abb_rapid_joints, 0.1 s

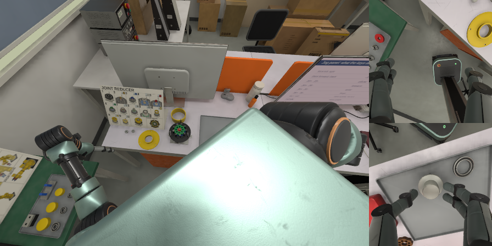R joints -44 48 103 41 -54 -22, 192 -442 84, 2 1 -100, 83 56 2, 46, tips 0 -32 145, 12 31 146, -12 31 147. L joints 17 -6 93 -6 -110 81, 502 198 243, 0 0 -100, -16 -99 0, 126, tips 0 75 145, 12 -74 147, -12 -74 147. Torso joints 892. Base. Camera 106 -42 886, 39 -30 -87, -60 -80 0
T_ROB_R: MoveAbsJ [-44.4,48.2,103.4,40.9,-54.1,-22.0], vmax, fine, tool0;
T_ROB_R: g_MoveTo 46.2;
T_ROB_R: Set_thumb [0.0,-32.3,145.4];
T_ROB_R: Set_index [11.5,31.1,146.2];
T_ROB_R: Set_middle [-11.5,30.9,146.7];
T_ROB_L: MoveAbsJ [17.4,-6.4,92.8,-6.4,-110.3,80.6], vmax, fine, tool0;
T_ROB_L: g_MoveTo 126.1;
T_ROB_L: Set_thumb [0.0,75.1,145.4];
T_ROB_L: Set_index [11.5,-74.1,146.5];
T_ROB_L: Set_middle [-11.5,-74.1,146.5];
Set_torso [892.2];
Set_base [0.0,0.0,0.0];

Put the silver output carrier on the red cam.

T_ROB_R: MoveAbsJ [-41.5,44.5,99.4,40.1,-54.5,-26.3], vmax, fine, tool0;
T_ROB_R: Set_thumb [0.0,-32.6,145.3];
T_ROB_R: Set_index [11.5,31.2,146.2];
T_ROB_R: Set_middle [-11.5,31.0,146.6];
